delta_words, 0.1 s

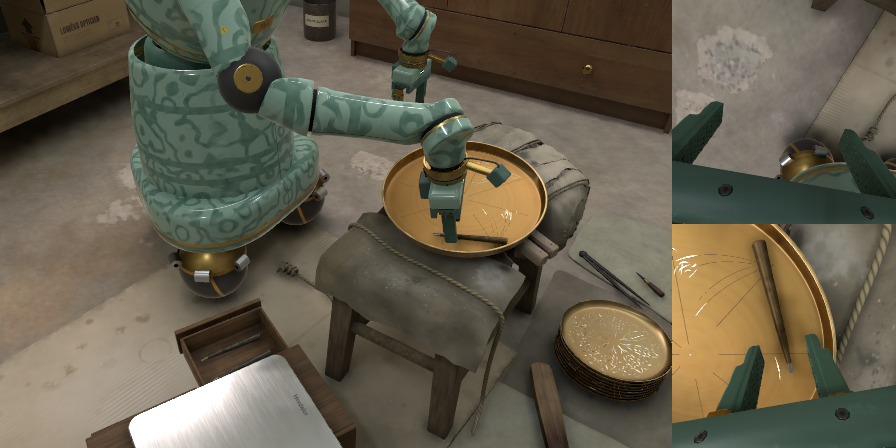R 204 618 790, 21 97 12, -23 17 -96, 40. L 177 642 1264, 0 100 0, -53 0 -85, 110. Camera 991, 0 61 79, 100 0 0

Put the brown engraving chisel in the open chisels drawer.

R right 1 down 5 cw 1 close 10 L right 0
